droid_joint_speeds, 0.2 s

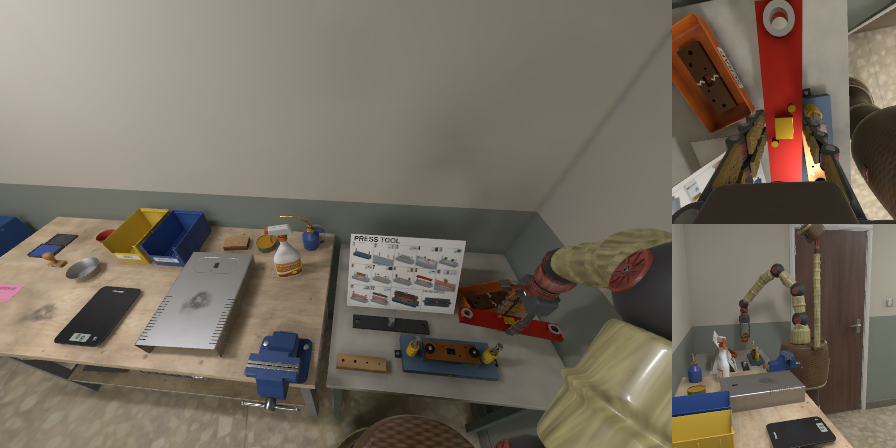R joints 39 4 31 99 -1 45 61, 425 -325 1028, 0 -1 -100, -99 17 0, 49. Torso joints 255. Base. Camera 60 190 1753, 73 3 -68, 5 -100 0

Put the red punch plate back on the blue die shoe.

[-0.23, -0.48, 0.03, 0.46, 0.04, -0.01, 0.03, 0.72, 0.000, 0.000, 0.000, 0.00]
